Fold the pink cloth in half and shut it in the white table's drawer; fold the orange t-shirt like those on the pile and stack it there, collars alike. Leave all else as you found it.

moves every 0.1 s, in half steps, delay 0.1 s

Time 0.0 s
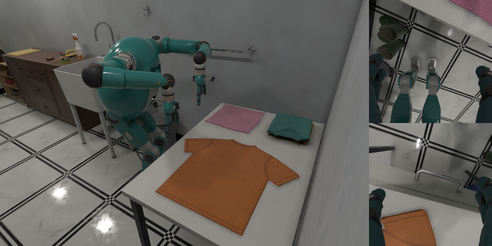C530 R478639489501600500524500597126t500425646i512574647m488574647e413560458 L518634560500600501477501403126t500575645i512426647m488426647e528579633

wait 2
B501500498
B502500495
B503500493
B504500492
B505500490
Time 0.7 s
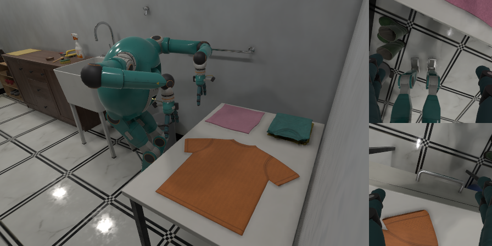C530 R478639488501600500525500597126t500425646i512574647m488574647e412560458 L519634558500600501476501403126t500575645i512426647m488426647e529579632

B506500488
B506499486
B506499485
B507500484
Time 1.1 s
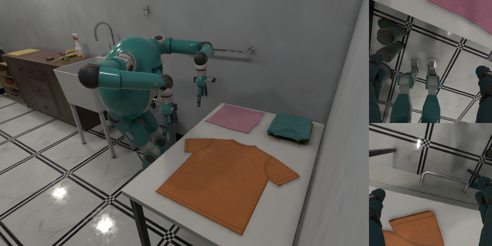C530 R476639485501600500528500596126t500425646i512574647m488574647e409560457 L519634554500600501472501404126t500575645i512426647m488426647e532579627

B508500484
B508500483
B508499483
B508499483
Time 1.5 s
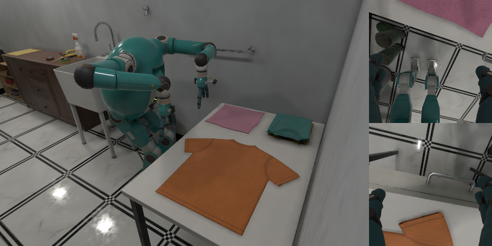C530 R474639481501600500533500594126t500425646i512574647m488574647e405560457 L520634548500600501468501405126t500575645i512426647m488426647e536579620

B508500483
B507500483
B507500484
B506500486
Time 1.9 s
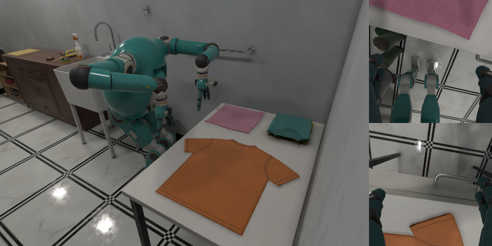C530 R471639478501600500538500593126t500425646i512574647m488574647e401560457 L521634542500600501463501407126t500575645i512426647m488426647e540579613

B506500487
B505499489
B505499490
B504500492
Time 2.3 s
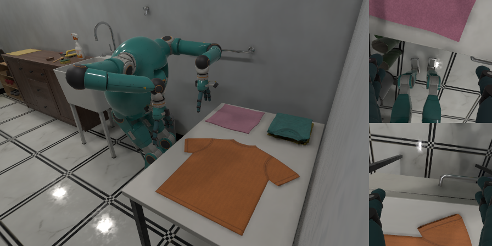C530 R468639475501600500541500591126t500425646i512574647m488574647e398560457 L521634537500600501459501409126t500575645i512426647m488426647e543579607

B502500494
B501500497
hold
hold
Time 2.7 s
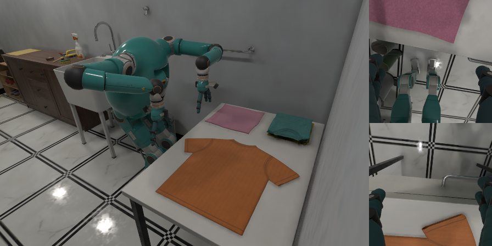C530 R467639473501600500543500590126t500425646i512574647m488574647e396560457 L521634535500600501458501409126t500575645i512426647m488426647e544579605

B501500499
B501500498
B501500497
B502500496
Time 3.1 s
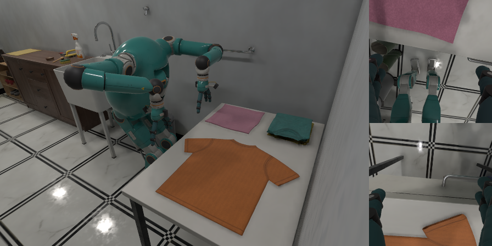C530 R467639473501600500543500590126t500425646i512574647m488574647e396560457 L521634534500600501457501410126t500575645i512426647m488426647e545579604

B502500495
B502500495
B503500495
B503500494
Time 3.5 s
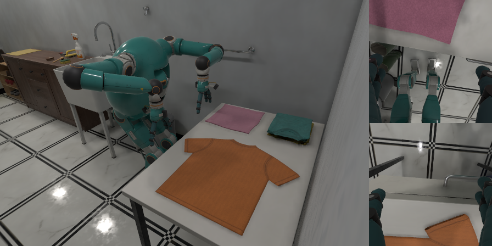C530 R466639472501600500544500590126t500425646i512574647m488574647e395560457 L521634533500600501456501410126t500575645i512426647m488426647e546579602

B503500493
B503500492
B504500492
B504500492
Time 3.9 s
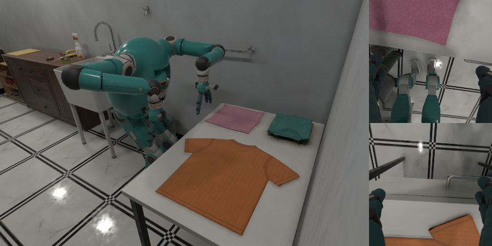C530 R465639471501600500546500589126t500425646i512574647m488574647e394560457 L520634530500600501454501411126t500575645i512426647m488426647e547579599

B504500492
B504499491
B504499491
B504500491
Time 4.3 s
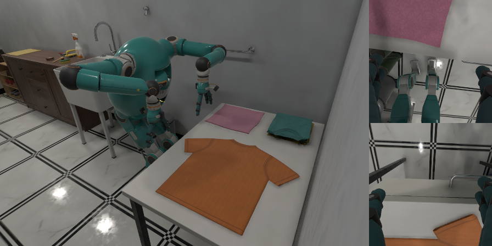C530 R463639469501600500548500588126t500425646i512574647m488574647e392560457 L520634527500600501452501412126t500575645i512426647m488426647e548579596

B504500491
B504500491
B504500492
B504500492
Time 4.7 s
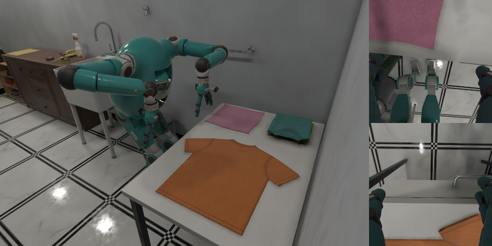C530 R461639468501600500551500586126t500425646i512574647m488574647e389560457 L520634524500600501450501414126t500575645i512426647m488426647e550579591

B504500492
B499500502
hold
hold
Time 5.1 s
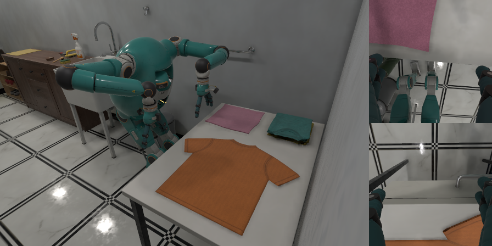C530 R461639466501600500552500585126t500425646i512574647m488574647e388560457 L520634522500600501449501414126t500575645i512426647m488426647e551579589

hold
hold
hold
hold
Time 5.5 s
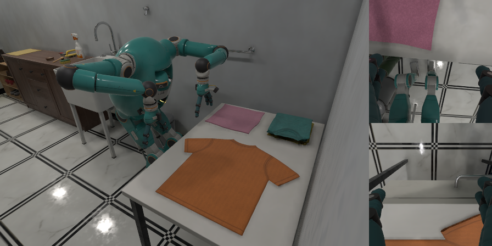C530 R461639467501600500551500586126t500425646i512574647m488574647e389560457 L520634523500600501449501414126t500575645i512426647m488426647e550579590

hold
hold
hold
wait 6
B499500503
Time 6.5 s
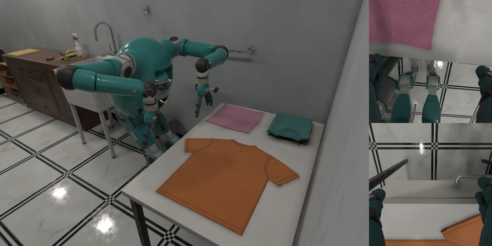C530 R461639467501600500551500586126t500425646i512574647m488574647e389560457 L520634523500600501449501414126t500575645i512426647m488426647e551579590

B497500507
B496500509
B496500508
B501500498 E503501
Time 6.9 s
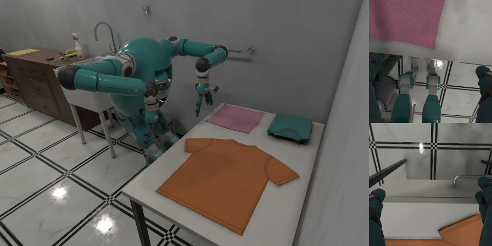C530 R462639468501600500550500587126t500425646i512574647m488574647e390560457 L520634525500600501451501413126t500575645i512426647m488426647e550579593

E521505
E551511
E584518
E606522
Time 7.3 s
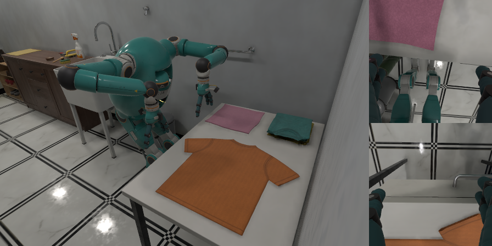C530 R462639468501600500550500586126t500425646i512574647m488574647e390560457 L520634524500600501450501413126t500575645i512426647m488426647e550579592

E609523
E591519
E558513
hold
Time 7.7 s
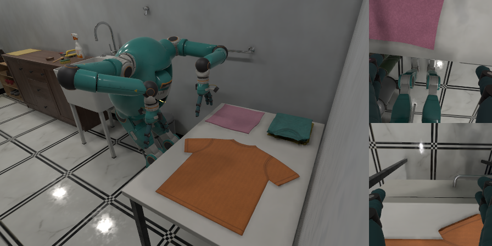C530 R462639468501600500550500586126t500425646i512574647m488574647e390560457 L520634524500600501450501413126t500575645i512426647m488426647e550579592

hold
hold
hold
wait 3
Re505478503
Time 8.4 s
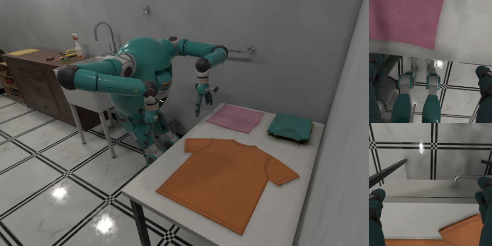C530 R462639468501600500550500586126t500425646i512574647m488574647e390560457 L520634524500600501450501413126t500575645i512426647m488426647e550579592

Re509466505
R500500500e509472505
Re505482503
Re502488503
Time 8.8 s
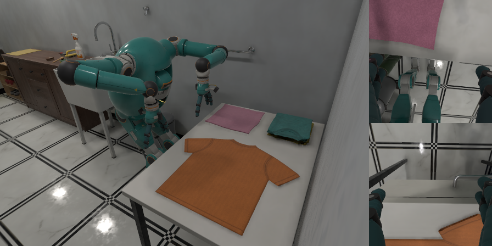C530 R462639468501600500550500586126t500425646i512574647m488574647e391555458 L520634525500600501450501413126t500575645i512426647m488426647e550579592

Rt500507500i500493500m500493500
R498504501499498498500t500512500i500488500m500488500
R500508503498494497500t500511500i500489500m500489500
R499516506496492495500t500509499i500490499m500490499
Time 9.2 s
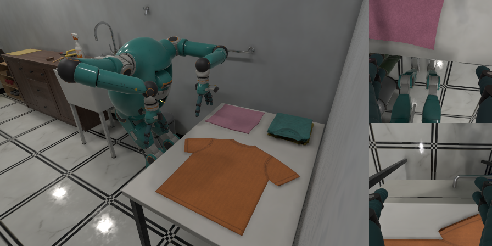C530 R462639468501600499550500587119t500431646i512567647m488567647e391555458 L520634525500600501450501413126t500575645i512426647m488426647e550579592

R499522508495490494500t500507500i500489500m500489500
R499526511495486491500t500506500i500489500m500489500
R496532514494482489500t500506500i500488500m500488500
R496538514493478488500t500507500i500489500m500489500e493510501
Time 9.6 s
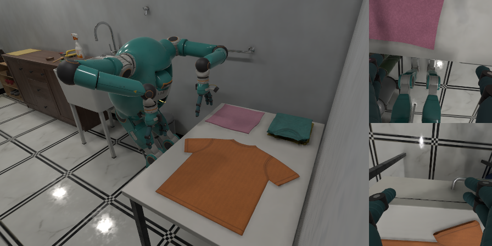C530 R462644470506600497543500590095t500442646i512554647m488554647e390557458 L520634525500600501450501413126t500575645i512426647m488426647e550579592

R497544515492476486500t500507500i500489500m500489500
R498546517489474483500t500508500i500488500m500488500e522468503
R499548518488472482500t500508500i500488500m500488500e547450501
R501544520489468483500t500509500i500488500m500488500
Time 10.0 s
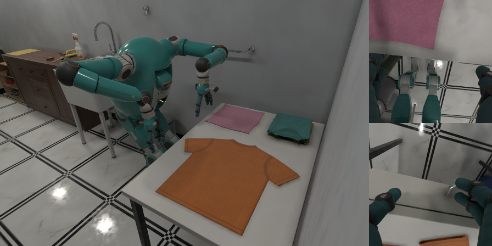C530 R461653472517598492526503596074t500450646i512541647m488541647e391555458 L520634524500600501450501413126t500575645i512426647m488426647e550579592

R502542522489468483500t500509500i500495500m500495500
R505536519488468482500t500509500i500495500m500495500
R505530516486470483500t500511500
R507524515482472484500t500502499i500496499m500496499
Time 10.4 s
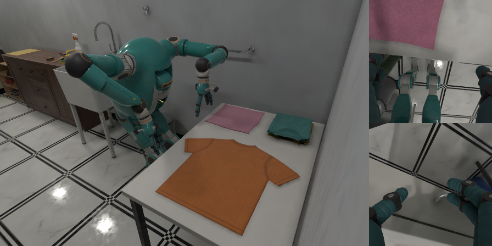C530 R461662477531594490504510599054t500460646i512531647m488531647e401550457 L520634524500600501450501413126t500575645i512426647m488426647e550579592

R508520517478474485500t500513497i500488497m500488497
R511518517473476486500t500505500i500499500m500499500e562522489
R512516518472478487500t500511498i500494499m500494499e583526492
R513514520473478486500t500499501i500506501m500506501e594530499
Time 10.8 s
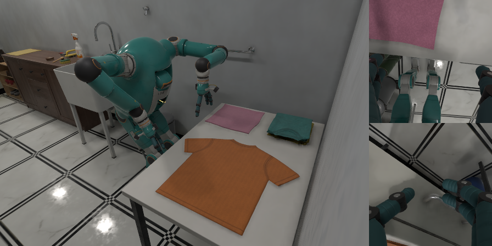C530 R463667480544588483486526596036t500471644i512523645m488523645e411555456 L520634525500600501450501413126t500575645i512426647m488426647e550579592

R512516518472478487500i500504501m500504501e598540504
R511512517474480487500e609538515
R506508511484486492500e579526516
hold
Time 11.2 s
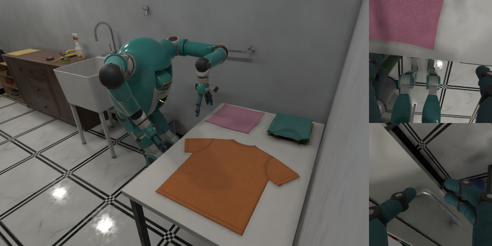C530 R466670485556578474474547585041t500470645i512528647m488528647e436563458 L520634524500600501450501413126t500575645i512426647m488426647e550579592

hold
hold
hold
hold
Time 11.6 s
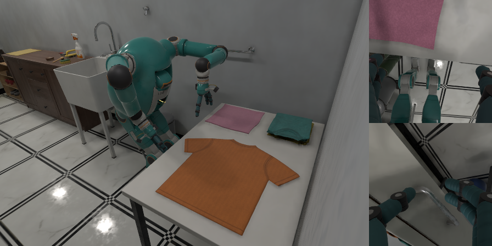C530 R466670485557578473474548584041t500470645i512528647m488528647e436563458 L520634524500600501450501413126t500575645i512426647m488426647e550579592

hold
R500500500
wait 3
R500498497
R500496490497500500500
R498494481494498499500
R494490474492498499500e468488492
